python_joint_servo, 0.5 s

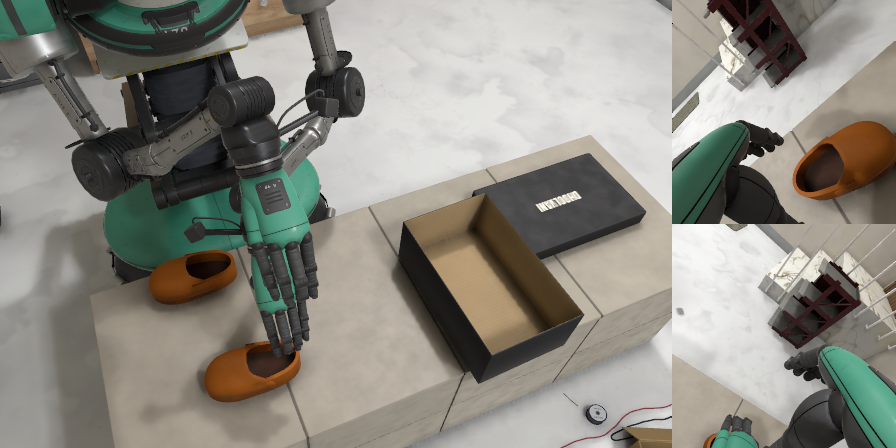R joints 64 -9 -36 100 -9 -105 34, 615 43 351, 0 0 -100, 100 0 0, 96, tips 15 -12 123, 21 106 124, 4 106 125, -13 107 122, -28 104 102. L joints 43 12 -44 101 -5 -74 41, 570 8 129, 0 1 -100, -100 10 0, 96, tips 15 12 123, 21 -106 124, 4 -106 125, -13 -107 122, -28 -104 102. Torso joints 23. Camera 1048 -70 985, -57 23 -78, 38 92 0
right.servo_j([1.124, -0.165, -0.624, 1.746, -0.150, -1.827, 0.590])
right.gripper.move(0.096)
right.move_thumb(0.015, -0.012, 0.123)
right.move_index(0.021, 0.106, 0.124)
right.move_middle(0.004, 0.106, 0.125)
right.move_ring(-0.013, 0.107, 0.122)
right.move_little(-0.028, 0.104, 0.102)
left.servo_j([0.744, 0.208, -0.767, 1.756, -0.094, -1.296, 0.721])
left.gripper.move(0.096)
left.move_thumb(0.015, 0.012, 0.123)
left.move_index(0.021, -0.106, 0.124)
left.move_middle(0.004, -0.106, 0.125)
left.move_ring(-0.013, -0.107, 0.122)
left.move_little(-0.028, -0.104, 0.102)
torso.move(0.023)

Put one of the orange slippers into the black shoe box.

right.servo_j([1.123, -0.165, -0.625, 1.745, -0.150, -1.826, 0.591])
left.servo_j([0.906, 0.061, -0.910, 1.392, -0.115, -1.154, 0.849])
